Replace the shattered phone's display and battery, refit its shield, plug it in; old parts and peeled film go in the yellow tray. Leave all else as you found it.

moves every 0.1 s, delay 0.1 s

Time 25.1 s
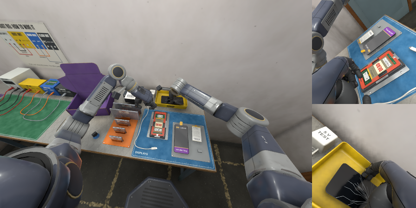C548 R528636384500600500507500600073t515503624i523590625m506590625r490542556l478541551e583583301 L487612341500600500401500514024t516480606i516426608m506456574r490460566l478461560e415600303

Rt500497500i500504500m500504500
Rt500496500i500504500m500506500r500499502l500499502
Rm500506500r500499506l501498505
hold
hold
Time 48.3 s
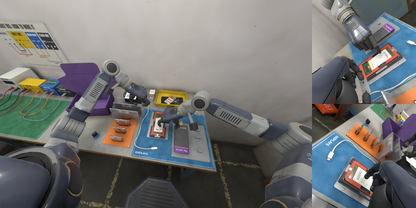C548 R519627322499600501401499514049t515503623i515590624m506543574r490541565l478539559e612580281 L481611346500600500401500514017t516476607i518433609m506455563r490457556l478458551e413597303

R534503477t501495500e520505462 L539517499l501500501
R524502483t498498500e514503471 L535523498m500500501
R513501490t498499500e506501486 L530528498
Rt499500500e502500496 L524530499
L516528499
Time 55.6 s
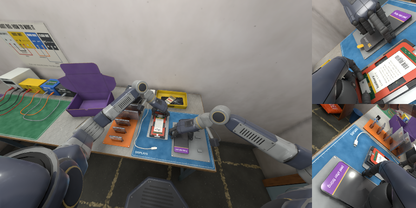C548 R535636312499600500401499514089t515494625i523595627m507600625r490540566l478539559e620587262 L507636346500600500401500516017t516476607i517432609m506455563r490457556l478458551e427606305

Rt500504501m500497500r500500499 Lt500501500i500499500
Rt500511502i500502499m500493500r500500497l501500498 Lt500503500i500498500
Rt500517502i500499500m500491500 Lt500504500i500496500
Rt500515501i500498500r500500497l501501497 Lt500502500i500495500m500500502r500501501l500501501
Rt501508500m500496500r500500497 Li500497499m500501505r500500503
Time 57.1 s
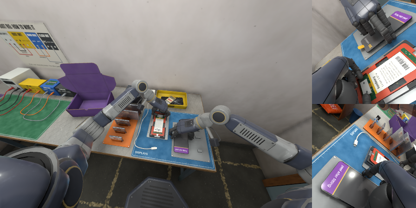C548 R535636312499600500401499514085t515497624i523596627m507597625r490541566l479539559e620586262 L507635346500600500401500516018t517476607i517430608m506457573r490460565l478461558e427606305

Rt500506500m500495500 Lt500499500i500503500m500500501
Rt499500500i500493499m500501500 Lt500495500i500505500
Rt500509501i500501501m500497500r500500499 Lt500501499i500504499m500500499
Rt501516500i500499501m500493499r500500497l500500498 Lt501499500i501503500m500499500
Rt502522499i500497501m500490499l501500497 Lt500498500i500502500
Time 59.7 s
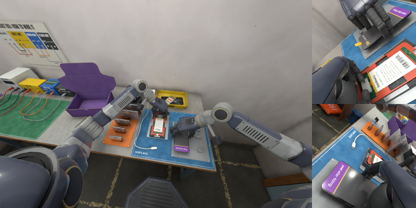C548 R535631312499600500401499514070t515507624i524592626m507592625r490543556l478542551e621584262 L507634347500600500401500516010t517471607i517435609m506456575r490460566l479461559e427605305

L496484498t500499499i500502499
Rt501517499m499489499
L500499500
hold
R499498500 L498498499
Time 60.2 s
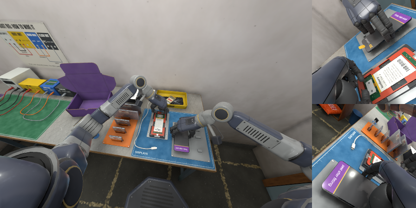C548 R535631312499600500401499514070t515507624i524592626m506592625r490543556l478542551e621583263 L506628347500600500401500516009t517470606i517436608m506456574r490460566l479461559e426603307

R496494501 L492490499
R492490503 L485481501
R486488508 L477474502
R480489513 L471472502e484486501
R475493517 L465474503
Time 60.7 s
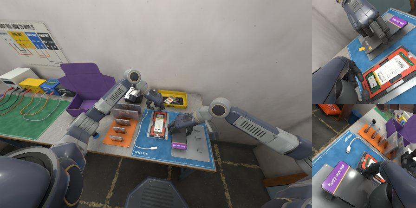C548 R530627315499600500401499514070t515507624i524592626m506592625r490543556l478542551e619582267 L498620347500600501401500516009t517470606i517436608m506456574r490460566l479461559e423601307

R473497521e481495532 L461480503
R471499523e479495532 L458486504
R470499523 L459490504
R471501522 L465493503
R474504520 L475495501
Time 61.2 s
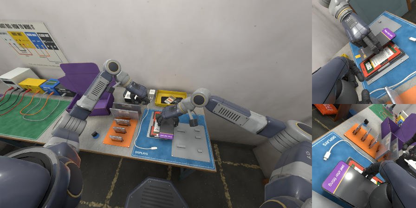C548 R515626327499600500401499514070t515507624i524592626m506592625r490543556l478542551e609579284 L477611350500600501401500516009t517470606i517436608m506456574r490460566l479461559e413596304

R479507515 L487498500
R484508510
R490508506e491501507 L501499499
R496507502
R499504500
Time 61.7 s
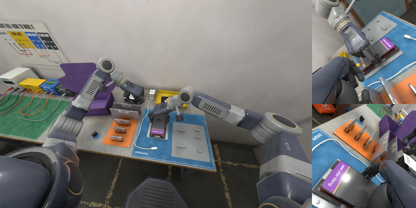C548 R506630334499600500401499514070t515507624i524592626m506592625r490543556l478542551e599580293 L472610350500600500401500516009t517470606i517436608m506456574r490460566l479461559e410596302

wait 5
L501500499
hold
hold
hold
R502501499
R503503498
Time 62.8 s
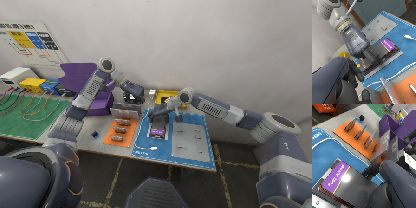C548 R506631334499600500401499514070t515507624i524592626m506592625r490543556l478542551e598581293 L472610350500600500401500516009t517470606i517436608m506456574r490460566l479461559e410596302

R502503498
R501502499t501513500i499495501m500491500
Rt500504500i500498500m500497500
Rt500499500i500501500m500501500
Rt500498500i500502500m500502500
Rt500497500i500503500m500503500
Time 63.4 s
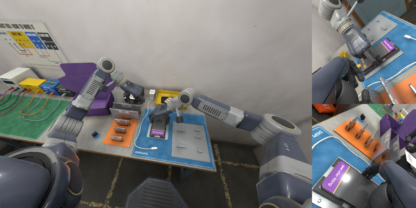C548 R506632334499600500401499514074t515505624i523594626m506593625r490543556l478542551e599582292 L472610350500600500401500516009t517470606i517436608m506456574r490460566l479461559e410596302

Rt500497500i500504500m500504500
Rt500497500i500501500
Rt500495500i500499500m500500499r500500503l500499501
Rm500499500r500499504l501498505
Rr500498507l500499504
Rr500499504l500499503
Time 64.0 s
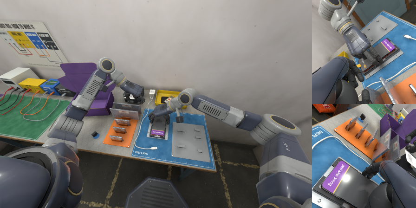C548 R506632334499600500401499514082t515499624i523595626m506596625r490542559l478540554e599582292 L472610350500600500401500516009t517470606i517436608m506456574r490460566l479461559e410596302

Rr500501503l500500502
Rr500500502
R500499499l501500502
R500496499r500500502
R500492499t500504500i500498500m500496500r500499502l501499503
R499491499i500497500
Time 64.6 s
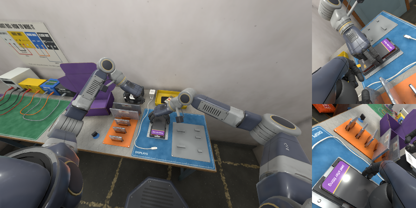C548 R506632334499600500401499514082t515498624i523595626m506596625r490541564l479540558e599581292 L472610350500600500401500516009t517470606i517436608m506456574r490460566l479461559e410596302

R498493499500500499500t500501500i500501500m500499500l500500501
R498496499t500509501i500497500m500496500r500500499l500500499
Rt499500500i500499500m500499500r499500500l500501500
Rt500506500m500497500
Rt500499499i500499499m500497500r500500501l500500501
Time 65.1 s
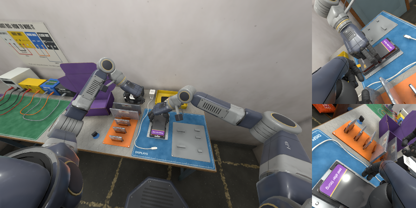C548 R506629334500600500401500514071t515505625i523592626m506591625r490540565l479539559e598580294 L472610350500600500401500516009t517470606i517436608m506456574r490460566l479461559e410596302

Rt500508500i500491500m500489500
Rt500508500i500490500
Rt500504500i500490500m500495500
Rt500503500i500496500m500497500
Rt500500499i501500500
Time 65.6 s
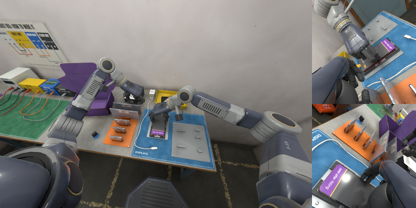C548 R506629334500600500401500514054t515512625i523582626m506581625r490540566l479539560e598580294 L472610350500600500401500516009t517470606i517436608m506456574r490460566l479461559e410596302

Rt500512499i500496500m500493499r500500498l500500498
Rt500502500i500499500m500499500r500500499l500500499
Rm500501500r499500500
R500502499r500500501l500500501
R500505499
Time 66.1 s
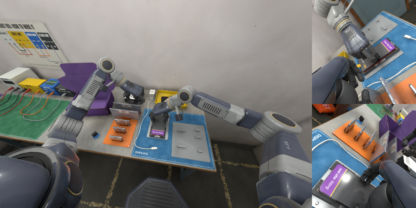C548 R506629334500600500401500514047t515517624i523579626m506578625r490540565l478539559e598580294 L472610350500600500401500516009t517470606i517436608m506456574r490460566l479461559e410596302

R501506499
R501508499
R501510499
R501511499m500502501
R502511499
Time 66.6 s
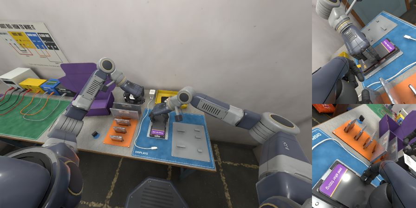C548 R505630335499600500401499514050t515514624i523579626m506578625r490540566l478539560e598581294 L472610350500600500401500516009t517470606i517436608m506456574r490460566l479461559e410596303

R502510499
R502504499
R503495499e502495500
R506484500500500500500t500499500i501500500m500502501e505488500
R509475501
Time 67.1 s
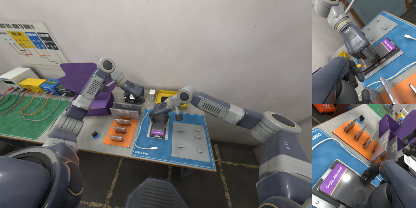C548 R506629334500600500401500514050t515515624i523580626m506580626r490540566l478539560e598580293 L472611350500600500401500516009t517470606i517436608m506456574r490460566l479461559e411596302

R507481500m500499500
Ri499500500
Ri499500500
hold
hold
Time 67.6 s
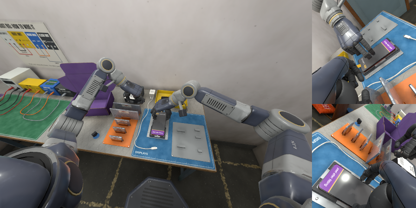C548 R508623335500600500401500514051t515514624i523580626m506579626r490540566l478539560e600576293 L472610350500600500401500516009t517470606i517436608m506456574r490460566l479461559e410596302

Rt500497501i500504501m500495498
Rt500490501i497512501m499479487
Rt500481500i495520499m499467468
Rt500478498i494518498m500472458
Ri494514497m501485467
Rt500491498m501497481
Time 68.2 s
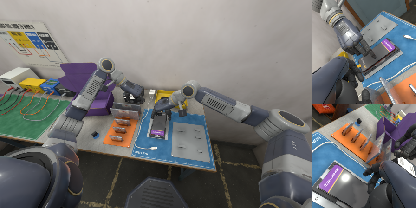C548 R508623335500600500401500514062t515496625i519599625m505547595r490540566l478539560e600576293 L472610350500600500401500516009t517470606i517436608m506456574r490460566l479461559e410596302

Ri498503499m500499492
Rt500499500m500500496
Rt500503501i500492502m500500498
R501499501500504500500t500512502i500482502
R501499504499508499500t500513501
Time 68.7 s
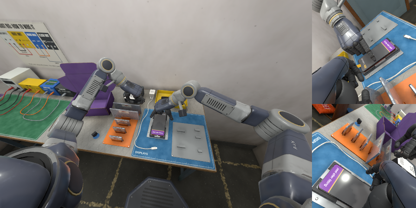C548 R508623335500600500401500514071t515488623i515604624m506543575r490540566l478539560e600576293 L472610350500600500401500516009t517470606i517436608m506456574r490460566l479461559e410596302

R500498505497512498500t500512500i500489500
R500498507497515498500t500509500i500490500
R501499508497517497500t500512500i500489500
R501499508497518497500t500513500i500489500e496488505
R500498508497518497500t500510500i500488500e495486506
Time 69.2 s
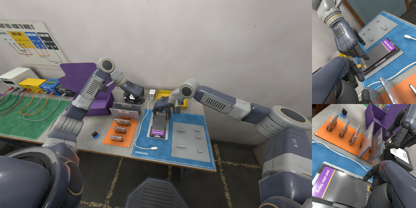C548 R509622338503600495407505537041t515506625i515581626m506543574r490540566l478539560e599573295 L472610350500600500401500516009t517470606i517436608m506456574r490460566l479461559e410596302

R500498508497518497500t500510500i500494500e494488506
R501498508496518498500t500509500i500494500e493489506
R501498509496518498500t500500499i500496499
R501499509497518497500t501507498i501487497m500500498r500500499l501500499
R501498508497518497500t500501500i500498500m500501500r499500500l501500500
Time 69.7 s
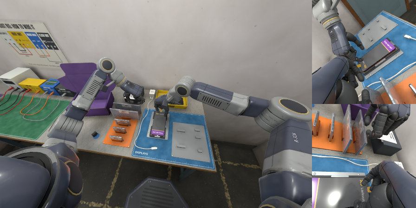C548 R509621343505599486426513566021t515521624i515570626m506543574r490540566l478539560e596566298 L472610350500600500401500516009t517470606i517436608m506456574r490460566l479461559e410596302

R501498508497517497500t501511498i501491498m500500499r500500499l501500499
R501498508497517497500t499499501i499506501m500500501r500500501l500500501
R501499508497518498500t499500501e488492507
R501500509497518498500e487492507
R501501508496518497500e486494507
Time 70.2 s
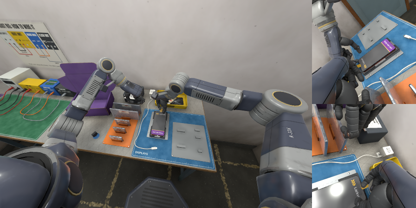C548 R509621348504598478453521586015t515525624i515566625m506543574r490540566l479539560e590562301 L472610350500600500401500516009t517470606i517436608m506456574r490460566l479461559e410596302

R501502507496518497500e485496507
R501503507497518497500e486495506
R501503507497518497500
R501503508497517497500
R501503507497517497500
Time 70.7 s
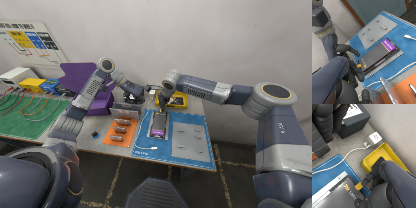C548 R509622352500596471486529595017t515524625i515569625m506543574r490540566l479539560e583558304 L472610350500600500401500516009t517470606i517436608m506456574r490460566l479461559e410596302

R501505506497516498500
R501507505498513498500
R501509502498508499500
R500510500499504499500
R500510498
